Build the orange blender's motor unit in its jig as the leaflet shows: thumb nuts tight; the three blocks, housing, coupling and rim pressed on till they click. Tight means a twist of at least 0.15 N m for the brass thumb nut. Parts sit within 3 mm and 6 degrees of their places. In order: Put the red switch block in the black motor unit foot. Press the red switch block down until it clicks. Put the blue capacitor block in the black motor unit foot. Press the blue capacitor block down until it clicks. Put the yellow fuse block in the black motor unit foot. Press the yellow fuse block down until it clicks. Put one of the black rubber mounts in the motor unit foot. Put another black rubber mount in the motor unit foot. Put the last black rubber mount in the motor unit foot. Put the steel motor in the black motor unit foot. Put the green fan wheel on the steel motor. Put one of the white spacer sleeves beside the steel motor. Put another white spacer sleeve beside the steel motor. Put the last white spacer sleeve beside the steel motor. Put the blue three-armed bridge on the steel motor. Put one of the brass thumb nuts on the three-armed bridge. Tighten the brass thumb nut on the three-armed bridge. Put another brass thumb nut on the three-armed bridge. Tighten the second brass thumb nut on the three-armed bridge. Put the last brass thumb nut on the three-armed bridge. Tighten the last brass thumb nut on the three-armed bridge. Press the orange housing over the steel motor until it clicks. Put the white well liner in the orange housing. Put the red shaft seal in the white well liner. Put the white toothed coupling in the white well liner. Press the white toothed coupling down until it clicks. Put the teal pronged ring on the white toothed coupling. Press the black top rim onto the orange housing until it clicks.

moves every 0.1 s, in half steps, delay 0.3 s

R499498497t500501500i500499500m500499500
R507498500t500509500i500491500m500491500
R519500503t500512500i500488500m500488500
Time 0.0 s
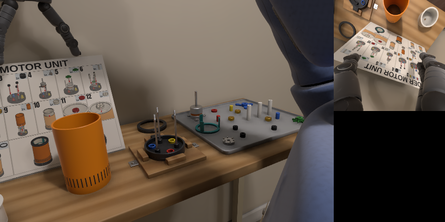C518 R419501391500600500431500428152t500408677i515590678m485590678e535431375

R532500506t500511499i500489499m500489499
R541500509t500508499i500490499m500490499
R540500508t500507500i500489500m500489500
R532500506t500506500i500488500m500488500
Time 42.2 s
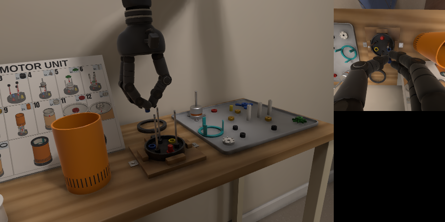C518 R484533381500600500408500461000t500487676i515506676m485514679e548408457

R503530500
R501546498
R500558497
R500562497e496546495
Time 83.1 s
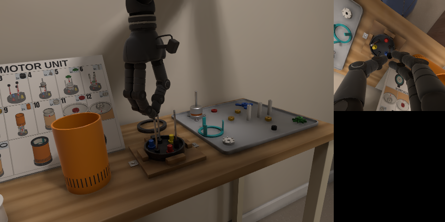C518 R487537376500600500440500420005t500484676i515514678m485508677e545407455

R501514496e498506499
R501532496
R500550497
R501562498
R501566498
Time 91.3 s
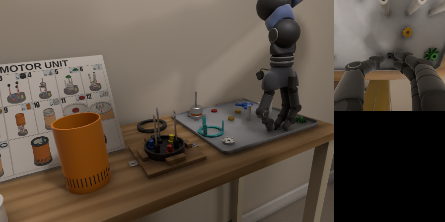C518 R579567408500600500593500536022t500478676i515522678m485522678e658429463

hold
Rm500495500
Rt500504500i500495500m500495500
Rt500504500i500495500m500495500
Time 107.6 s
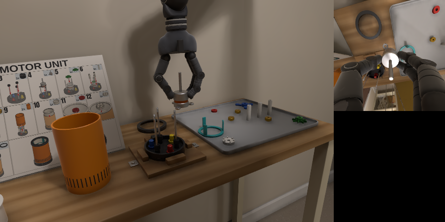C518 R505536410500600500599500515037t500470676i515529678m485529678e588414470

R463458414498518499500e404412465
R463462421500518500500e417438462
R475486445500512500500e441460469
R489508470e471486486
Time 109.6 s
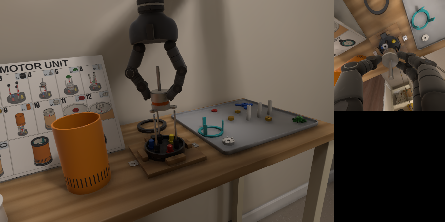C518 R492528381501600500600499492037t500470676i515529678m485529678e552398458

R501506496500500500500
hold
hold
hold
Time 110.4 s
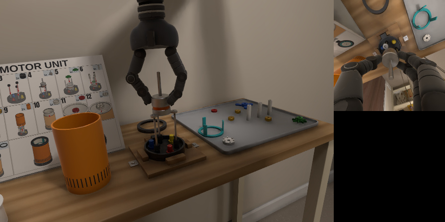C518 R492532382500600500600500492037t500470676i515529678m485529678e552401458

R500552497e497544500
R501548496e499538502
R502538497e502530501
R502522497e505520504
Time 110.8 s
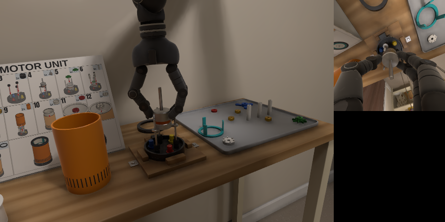C518 R492542382501600500600499492037t500470676i515529678m485529678e550407458

R502508497e506508505
hold
R500496497
hold
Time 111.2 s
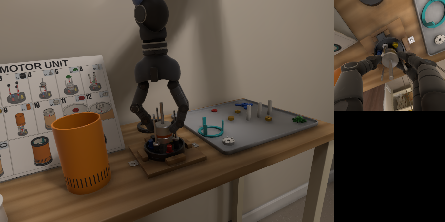C518 R492550382500600500600500492037t500470676i515529678m485529678e549414457

R500498497t500514496i500488497m500489497
Rt500505499i500496499m500496499
Rt500499500i500501500m500501500
Rt500498500i500502500m500502500
Rt500497500i500503500m500503500
Rt500496500i500504500m500504500
Rt500495500i500505500m500505500
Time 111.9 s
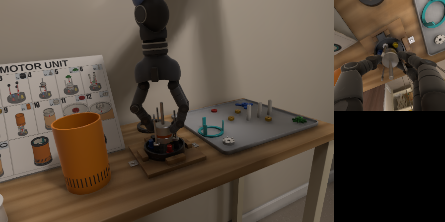C518 R492550382500600500600500492040t500468676i515531678m485531678e549414457

hold
Rm500502500
hold
hold
hold
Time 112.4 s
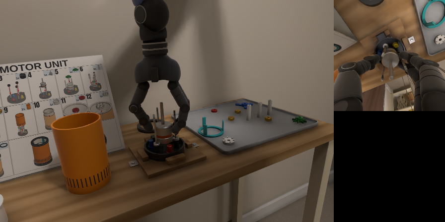C518 R492550382500600500600500491051t500463676i515537678m485536678e549414457

R500480497
R500456497
R500432497
R502416497
R508406499500502500500e525434506
R524414505500506500500t500504500i500495500m500496500e539436511
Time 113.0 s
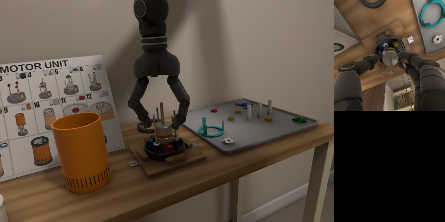C518 R492546382500600500600500491052t500462676i515537678m485537678e550411458

R554454517501516498500t500512500i500487500m500488500e563470526
R581498529500526497500m500488500e581506534
R595524532498530499500t500511500i500489500m500488500e597528536
R597528533500530500500t500505499i500495499m500496499e601526534
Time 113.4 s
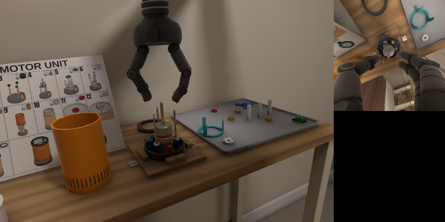C518 R495527382499600501599501489051t500463676i515536678m485536678e555397459

R597528530501530498500t500502500i500496500m500497500
R595526529501530498500t500504499i500495499m500496499
R595530529501530498500t500511496i500491497m500491497
R597528530500530500500t500502499i500497499m500498499e626526517
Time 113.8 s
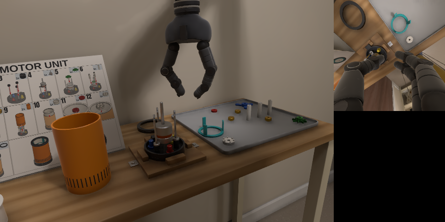C518 R515530390500600500595500468025t500476676i515523678m485523678e575400467

R597528533500530500500t500497502i500503501m500502501e628524511
R597526530501530498500t500494503i500505502e633526504
R595528532501530498500e634524498
R595528532501530498500e643524490
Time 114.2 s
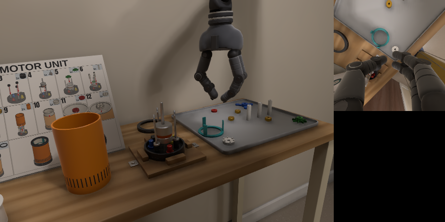C518 R536537398500600500585500447011t500483674i515516676m485517676e599406471

R594526531500530500500e653522480
R597528530500530500500e655520469
R597528530501528498500e652520460
R595526529501528498500e650518453
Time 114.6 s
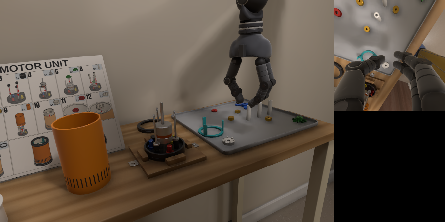C518 R557544406500600500570500429021t500478677i515521678m485521678e629412471

R595528532503530500500e649512445
R594528531502530501500e648512432
R586522528500528500500
R578520525501524498500
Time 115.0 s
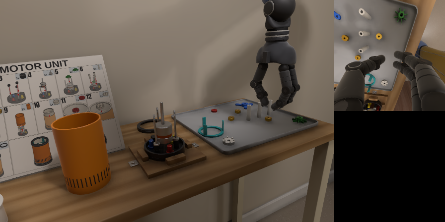C518 R579550413500600500552500415021t500478677i515521678m485521678e661416463

R559516518501518498500
R538510513500512500500
R518504506500506500500
hold
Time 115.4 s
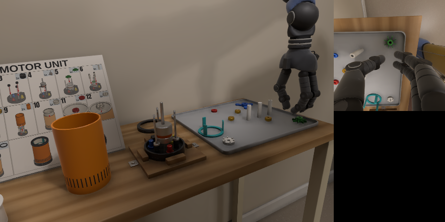C518 R598557420500600500533500406021t500478677i515521678m485521678e689418449

hold
hold
hold
hold
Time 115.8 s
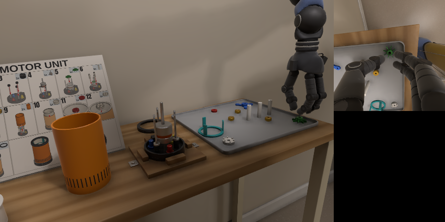C518 R603558423500600499528500404021t500478677i515521678m485521678e695419444

hold
R501500498503496500500
R503504500503488500500
R506508499500482500500e515508486
R506512502500480500500e515512486
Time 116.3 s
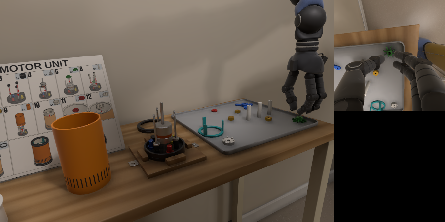C518 R604558423500600500528500404021t500478677i515521678m485521678e695419444

R507518500500480500500
R504520501500484500500
R502518501500492500500
R498514499
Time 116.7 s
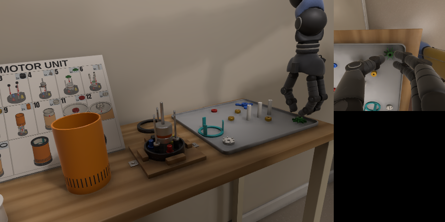C518 R604561423500600500538500408021t500478677i515521678m485521678e696420444

R500508497
hold
hold
Rt500504500i500495500m500496500
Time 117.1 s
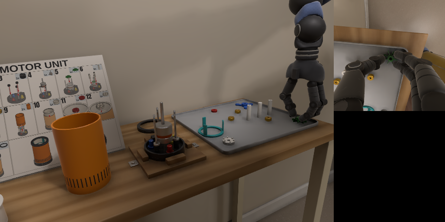C518 R605565424500600500545500411021t500478677i515521678m485521678e695421445

Rt500505500m500495500
Rt500505500i500494500
Rt500505500i500496500m500495500
Rt500503499i500497499m500498499
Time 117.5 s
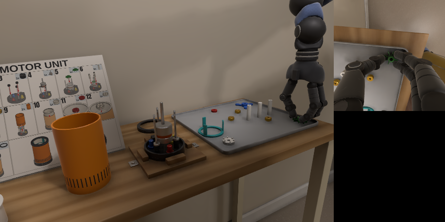C518 R605566424500600500545500411020t500478677i515520678m485520678e695422445

Rt500507497i500494498m500495498
Rt500508497i500493498m500494498
Ri500493498
Rt500508497
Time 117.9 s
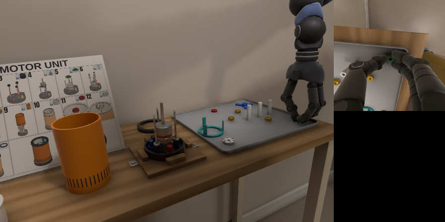C518 R605566424500600500545500411009t500484677i515515678m485515678e695421445

Ri500493497m500494498
hold
hold
R500484497t500509497i500492497m500493498
R496470495
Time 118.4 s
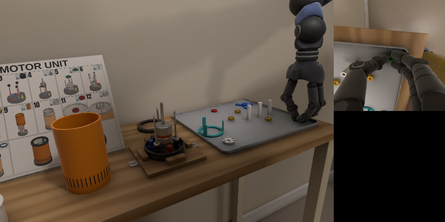C518 R605566424500600500545500411007t500485676i515514678m485514678e695421445

R477460488500506500500
R453456483500512500500
R427460474500518500500t500507497i500493498m500495498
R407466468500524500500t500505498i500494498m500496498
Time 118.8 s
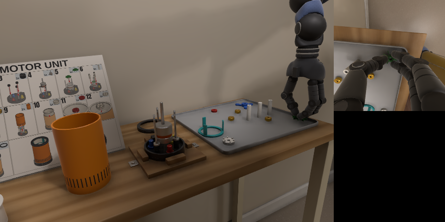C518 R605563423500600500545500411006t500485676i515514678m485514678e696421444

R401470466501526498500t500504498i500495498m500497498
R401470466501526498500i500496498
R404468463500526500500t500503498m500498499e379502551
R403468464500526500500t500505498i500495498m500497499e377496547
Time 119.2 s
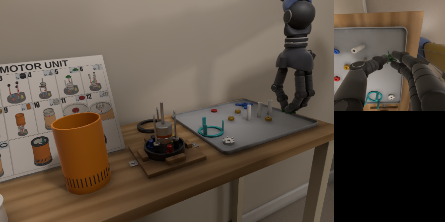C518 R593555419499600500535500406006t500485676i515514678m485514678e682422453

R404470465500524500500t500508497i500493497m500494498e373496536
R403470464500524500500t500509497i500492497e375494530
R404470465498526499500
R404468465500526500500
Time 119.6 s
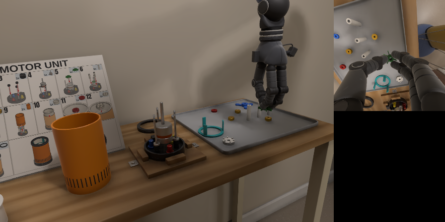C518 R569548411500600501513501401007t500485676i515514678m485514678e652423466

R404468465500526500500e381484508
R404470463500526500500t500508497e370458502
R403470464500524500500i500493497e375454496
R403468464500524500500t500507497m500495498e379448489
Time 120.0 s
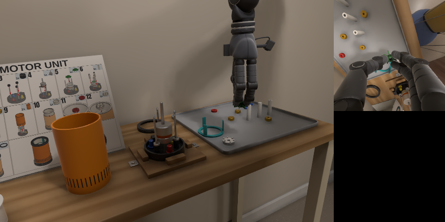C518 R547541404500600500493500400007t500485676i515514678m485514678e622422471

R404468465500526500500e388444484
R403466467499526502500e402456479
R405470464499526502500e412480476
R406470467502526501500e418482478
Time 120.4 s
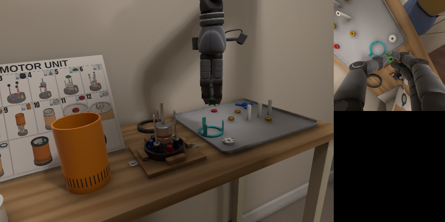C518 R525535396501600500474500403007t500485676i515514678m485514678e591412471

R412472468500522500500e421480473
R421474470499520502500e426454466
R440480477500516503500e447456474
R460484484502510501500
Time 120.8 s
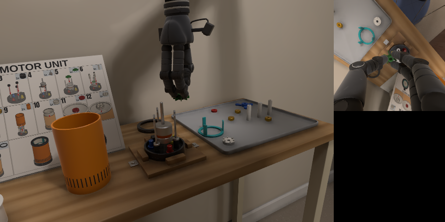C518 R504529389500600500455501411007t500485676i515514678m485514678e568404465

R481490492499506502500
hold
hold
hold
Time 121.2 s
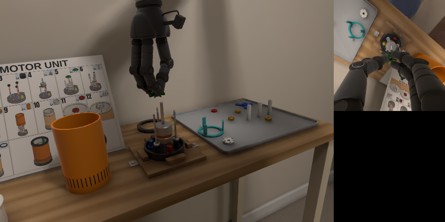C518 R490525384500600501444501417007t500485676i515514678m485514678e554396459

hold
hold
hold
R500498497
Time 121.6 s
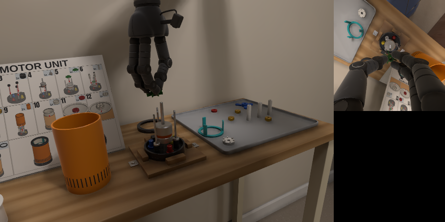C518 R490524384500600500443500417007t500485676i515514678m485514678e554396459

hold
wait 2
R501498496501500498500
R507502493
R518510488
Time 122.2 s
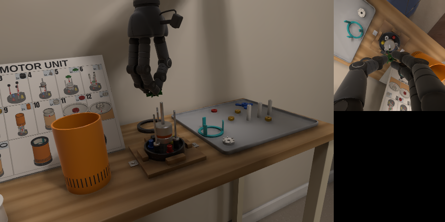C518 R489524384500600500444500417007t500485676i515514678m485514678e554396459

R523516489
R516518492
R507516493
R502516494
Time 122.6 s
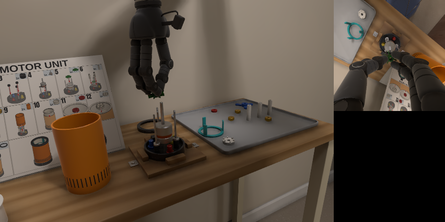C518 R491526383500600500444500417007t500485676i515514678m485514678e554397459

R501512496
Rt500509496i500493498m500494498
Rt500510496
R501512498
